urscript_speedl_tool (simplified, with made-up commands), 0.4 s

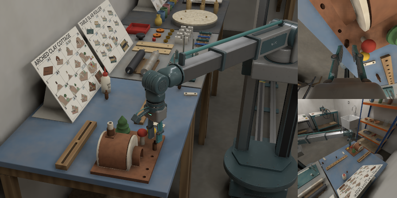R 21 871 1194, 0 100 0, -72 0 69, 26. Base. Camera 942, 0 51 86, 100 0 0

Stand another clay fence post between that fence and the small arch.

speedl(in_tool([-0.153, 0.116, -0.071, 0.00, 0.01, 0.02]), a=5)
rq_move(156)
set_base([0.000, 0.000, 0.000])
